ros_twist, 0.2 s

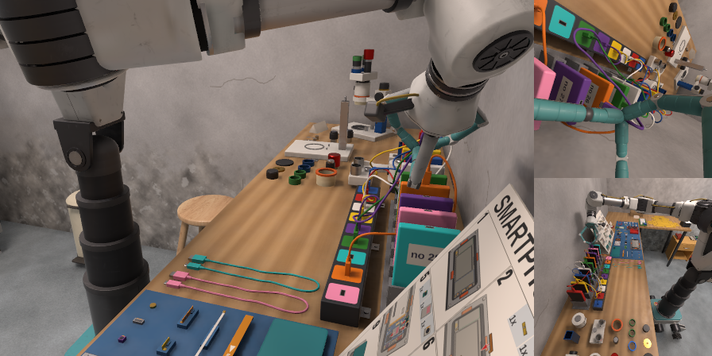R 685 -144 219, -6 75 -66, 19 66 73, 0, tips 0 -6 164, 5 1 168, -8 3 167. Base. Camera 611 -766 409, -23 90 -36, 97 25 -1

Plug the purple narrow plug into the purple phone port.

twist: {linear: {x: 0.029, y: -0.006, z: -0.059}, angular: {x: 0.04, y: -0.01, z: 0.04}}
gripper: {position: 0.000}
thumb: {thumb_x: 0.000, thumb_y: 0.000, thumb_z: 0.000}
index: {index_x: 0.000, index_y: 0.000, index_z: 0.000}
middle: {middle_x: 0.000, middle_y: 0.000, middle_z: 0.000}
cmd_vel: {linear: {x: 0.000, y: 0.000}, angular: {z: 0.00}}
